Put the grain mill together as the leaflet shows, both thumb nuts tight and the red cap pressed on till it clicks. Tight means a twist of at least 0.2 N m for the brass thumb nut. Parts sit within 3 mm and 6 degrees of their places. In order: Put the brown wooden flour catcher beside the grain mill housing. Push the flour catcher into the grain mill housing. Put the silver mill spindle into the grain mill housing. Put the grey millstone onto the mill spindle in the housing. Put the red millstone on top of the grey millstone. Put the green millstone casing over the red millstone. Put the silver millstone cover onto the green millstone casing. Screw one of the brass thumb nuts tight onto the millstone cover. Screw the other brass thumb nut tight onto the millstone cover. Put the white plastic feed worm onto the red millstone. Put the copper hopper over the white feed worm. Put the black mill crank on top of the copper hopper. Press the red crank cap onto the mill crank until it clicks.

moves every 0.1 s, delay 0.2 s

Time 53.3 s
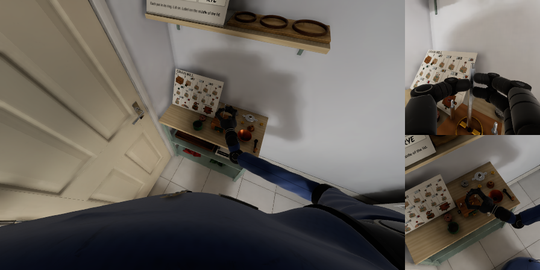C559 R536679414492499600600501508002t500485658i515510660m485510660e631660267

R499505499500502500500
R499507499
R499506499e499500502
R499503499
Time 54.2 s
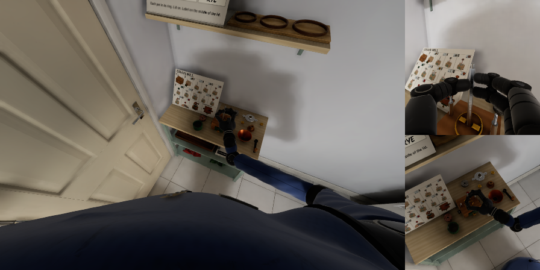C559 R537683413496499600600501504002t500485658i515510660m485510660e626663267

R499508499
R499507499
hold
hold
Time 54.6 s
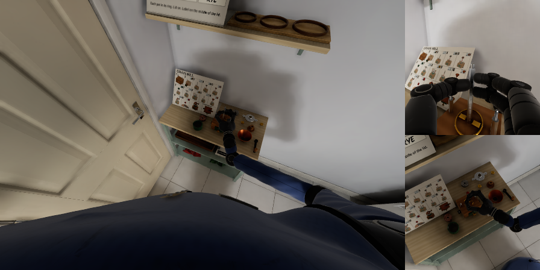C559 R537686413496499600600501504002t500485659i515510660m485510660e626663266

hold
Rt500501502i500498501m500500502
Rt500486513i500516514m500517514
Rt500456522i500545522m500545522
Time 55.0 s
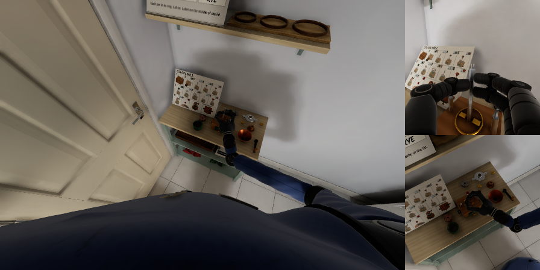C559 R537686413496499600600501504002t500485659i515510660m485510660e625664266

Rt500437517i500559519m500558518
Rt500443505i500554506m500555506
Rt500463496i500535497m500536497
Ri500520496m500519496
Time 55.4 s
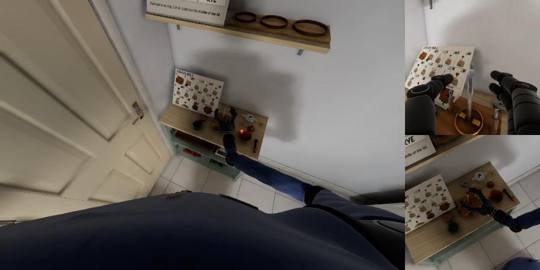C559 R537686413496499600600501504102t500435682i515559683m485559683e625663266

Rt500494498i500513496m500512496
Rt500497499i500508498m500507498
R498493499t500507500i500494499m500493499
R499481499500500499500t500512500i500489500m500488500
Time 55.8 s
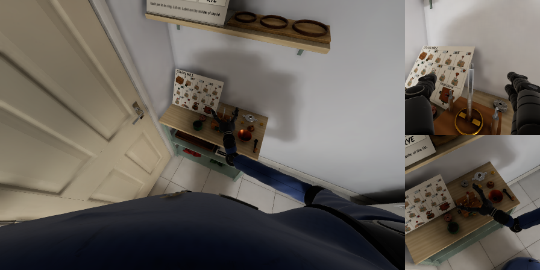C559 R537686413496499600600501504152t500410677i515588679m485588679e625664266

R500464500500500496500i500489500m500489500e513490507
R500446501498500492500t500509499i500490499m500489499e518484512
R501436503496500484500t500506499i500490499m500489499e521479518
R504434506493501472500t500506500i500490500m500489500e521476524
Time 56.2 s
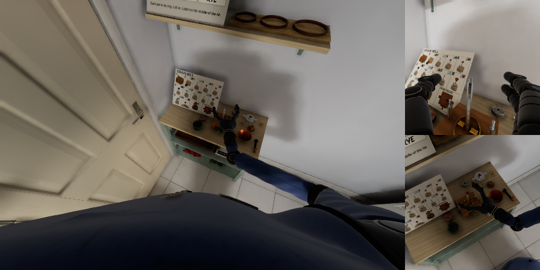C559 R537676414497500600600497503133t500421677i515577679m485576678e628662267

R506443508491500463500t500506500i500488500m500488500e520473530
R507456509489498457500t500508500i500488500m500487500e517472532
R507470509488497454500t500508500i500489500m500488500e515472532
R507481509487495454500t500509500i500488500m500488500e513471532
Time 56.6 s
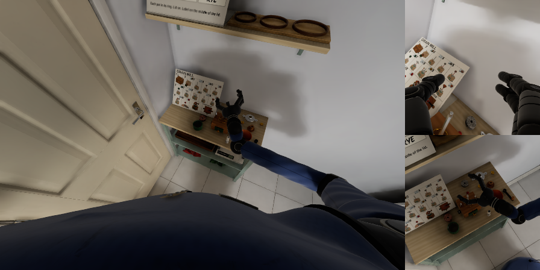C559 R539652416499512599590456506111t500429677i515563678m485562678e635653276

R507489509486493454500t500509500i500489500m500495500e514469531
R507495509485491454500t500509500i500495500m500495500e516465530
R507499509484489455500t500509500i500496500m500497500e517463527
R507502510483487455500t500510500m500497500e517465521
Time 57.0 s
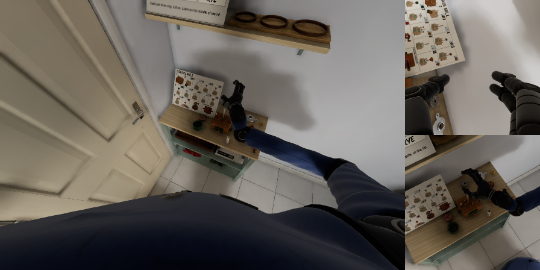C559 R543646420505529596542413524087t500440677i515550678m485550678e640641290

R506505509483487458500t500498500i500499500m500499500e508488505
R506506507484487463500t500501500i500495500m500496500e491523485
R504508505485486467500t500503500i500499500m500499500e480542475
R504509505485485468500t500504500i500499500m500499500e472547475
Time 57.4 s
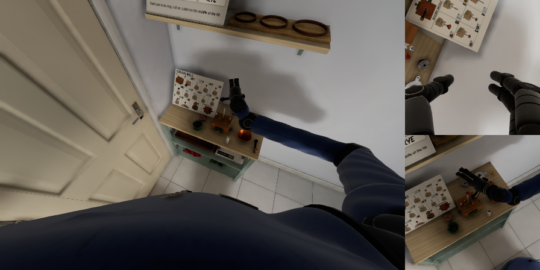C559 R547649425512545589479414546079t500446677i515548678m485547678e646627300

R504510507484483468500t500506500i500497500m500496500e466545481
R505515508482481467500t500501500i500501500m500501500e457548484
R507516510480479464500t500502500e448546490
R506519509478476463500e440544495
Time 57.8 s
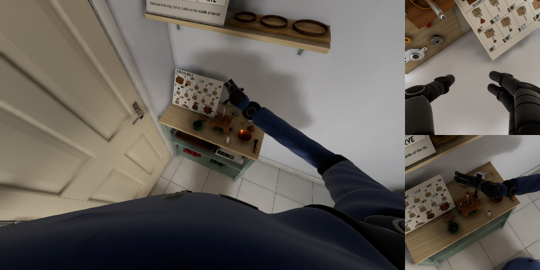C559 R550653428517557581434446552071t500451677i515545678m485544678e637641295

R505519509477475464500m500501500e442534504
R507518510477474465500e445525510
R507519511476473467500
R507520511475472468500
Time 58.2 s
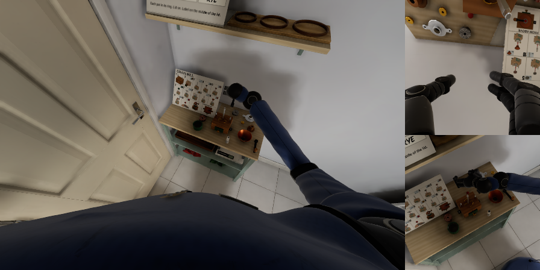C559 R554662432524569568405505529072t500452677i515546678m485546678e616657293

R506520511474471470500
R505520511473470472500
R505521511473469473500
R505522511472469475500
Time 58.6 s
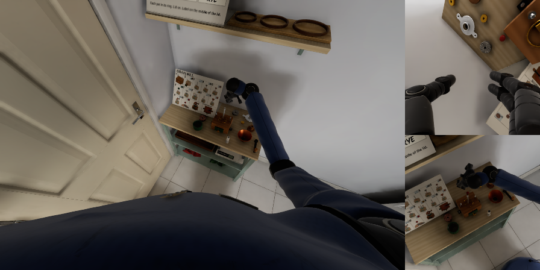C559 R558672436532579552415548479072t500452677i515546678m485546678e595663298

R506523512471468476500
R505526511470468479500
R506526512469468480500
R505530511469468482500
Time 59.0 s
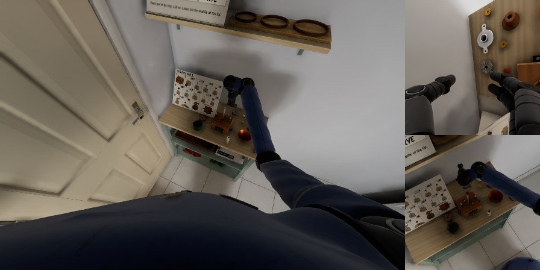C559 R562683440541584536457552426072t500452677i515546678m485546678e579661308

R505532511469468485500e495473533
R505536510470469488500e505471532
R505540509473473490500e509465535
R504540506479479493500e510465533
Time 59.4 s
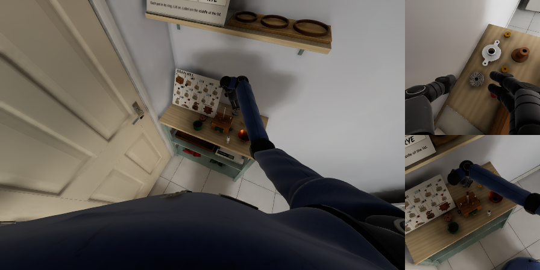C559 R566697444549586517508515402072t500452677i515546678m485546678e571653320

R503532503488488497500
R501520500495495500500
R499507499499498501500
hold
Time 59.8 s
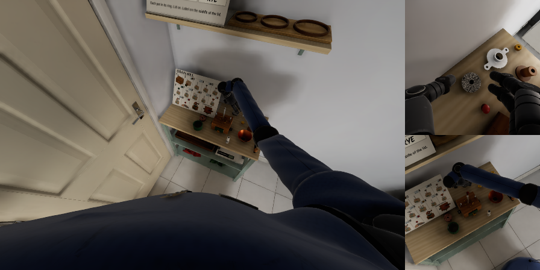C559 R568714447554584508533487406072t500452677i515546678m485546678e573641331

hold
R499498499
R499499499500497501500
R499498498498491503500
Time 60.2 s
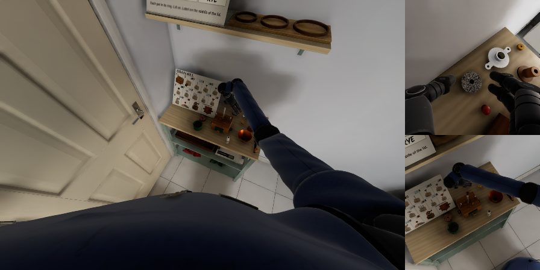C559 R568715447553584508534487407072t500452677i515546678m485546678e574640333

R500498497496482505500e518505492
R501498496494472507500
R502498496494464508500
R503496496495460508500
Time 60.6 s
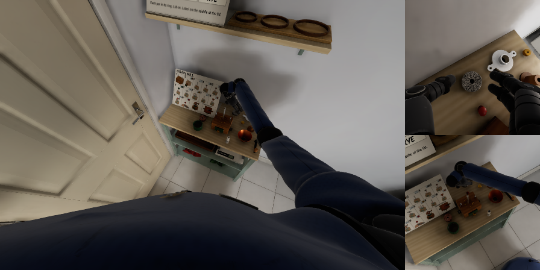C559 R568715446547587514551486415072t500452677i515546678m485546678e578642330

R503498495496459506500e568485485
R502498496499458505500e567485480
R501498496501462504500e559486480
R501498497502471503500e545488483
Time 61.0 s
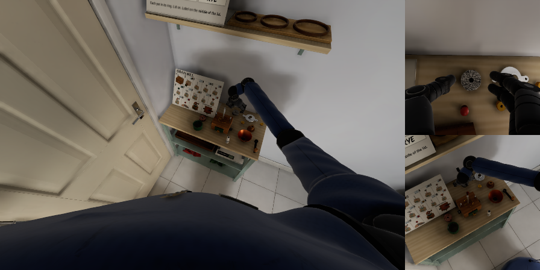C559 R568715446527592529590487458072t500452677i515547678m485546678e600639325

R499498498503479502500e535485490
R499498500503482501500e537470501
R499498500503483501500e541453510
R501498499503484501500e539442515
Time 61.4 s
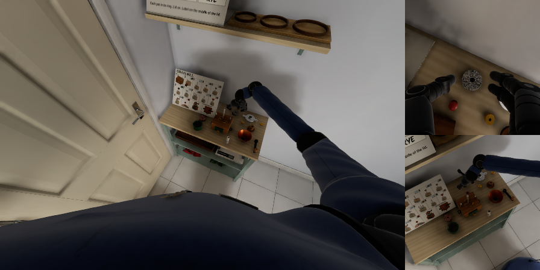C559 R568715445512591539599489495072t500452677i515547678m485546678e619634319

R501498498503484501500e533439517
R502498497502488501500e522455513
hold
hold
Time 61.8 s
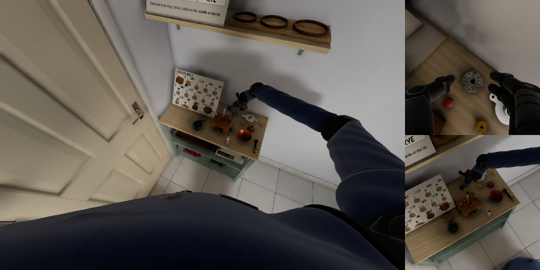C559 R568715445503589545598488517072t500452677i515547678m485546678e634613324

R499497500
hold
hold
R500502500503501500500e502497500
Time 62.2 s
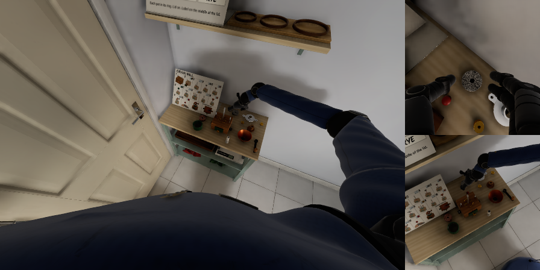C559 R568715445501589545598489519072t500452677i515547678m485546678e637607325

R501507500505501500500e504496499
R502514501e500497502
R500519503502500500500t500504500i500496500m500496500e494499506
R499520503t500512500i500488500m500488500e491500507
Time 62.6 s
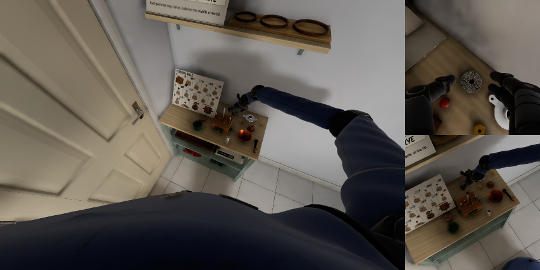C559 R569717445501588548598489518072t500452677i515547678m485546678e638606325

R498517502t500512500i500488500e491501506
R499508501t500504499i500497500m500497500e494498506
Rt500501500i500497500m500499500e497495506
Rt500504499i500497499m500497499e497493507
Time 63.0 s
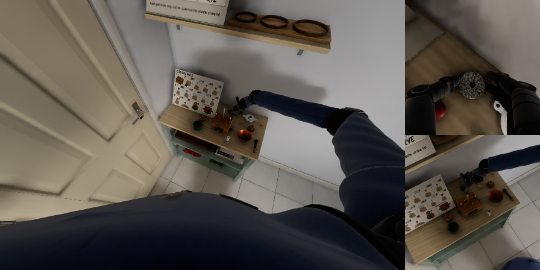C559 R569725447501587549598489518052t500462677i515537678m485538678e636606328

Rt500510499i500492499m500492499
Rt500515497i500490498m500488498e496494506
Ri500491498e496492507
Rm500487498
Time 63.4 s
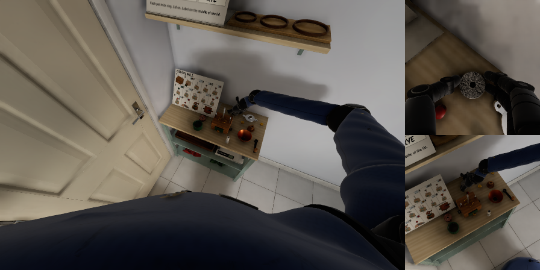C559 R569725447500587549598490518049t500464676i515532678m485538678e636603330

Rt500509498i500499500m500489498
Rt500506499i500503501m500491499
Rt500504499i500504501m500492499
R500500498t500502500i500505501m500494499
R500492498i500504501e499490506
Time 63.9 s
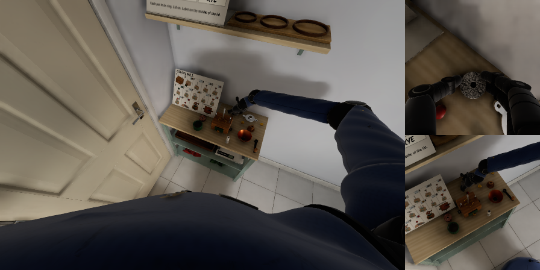C559 R569725447500587549598489518044t500465676i515526676m485538678e635600331

R500482497e502477510
R498471489500501499500t500505499i500501500m500493499e507466510
R497466477499503500500i500499500m500492499e512468504
R494458466497507501500e515475497
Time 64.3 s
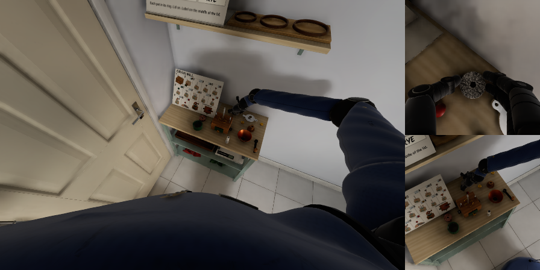C559 R569722446501587550598489518048t500464676i515531678m485538678e636595333

R492452461495513502500e512480497
R488450463494520503500m500494499
R485453469493526503500
R482458474492530502500t500504499i500501500
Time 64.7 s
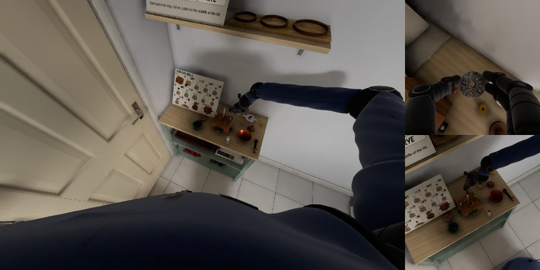C559 R567706434504588547599491508047t500464676i515530677m485538678e643583332

R482463480492532501500
R483467484493532500500m500495499
R484472487495529499500e460481532
R486477489496526497500m500493499e460462534
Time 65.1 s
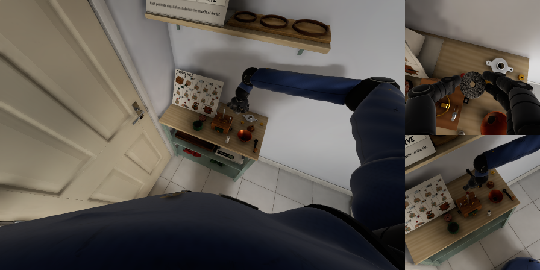C559 R562689423516592535595495469048t500464676i515531677m485538678e636579339

R487479492497525497500t500505499i500499500e457446535
R486478491498527496500e449439535
R485476491499529495500
R483474490500531494500e436439528
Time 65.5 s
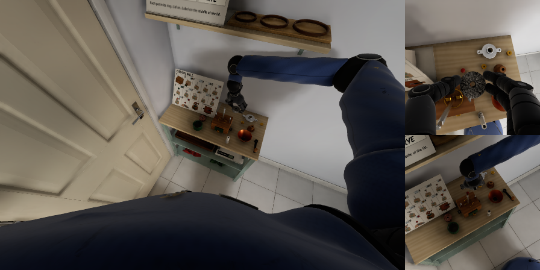C559 R557680418528593522576492436048t500464676i515531677m485538678e621565351

R483473489501533493500t500504500i500501500m500494499e428439525
R483472490502532492500e429447519
R487478492502525493500e444467512
R491486494501516495500t500503499i500501500m500495499e461482507
